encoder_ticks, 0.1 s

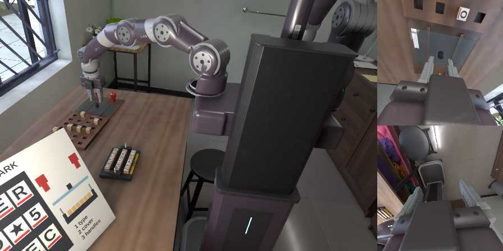R joints -5 -4 20 130 0 34 5, 307 -167 279, 0 0 -100, 0 -100 0, 94. L joints 65 70 21 36 11 50 103, 322 680 61, 15 -2 -99, 8 100 -1, 32. Torso joints 783. Base. Camera -739 223 661, 84 1 -54, 8 -99 10
1995,2003,2279,3523,2049,2435,2100,94,2790,2849,2289,2455,2169,2620,3225,32,783,0,0,2048

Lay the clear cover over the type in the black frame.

1995,2003,2279,3523,2049,2435,2100,94,2792,2860,2285,2449,2169,2621,3223,32,783,0,0,2048
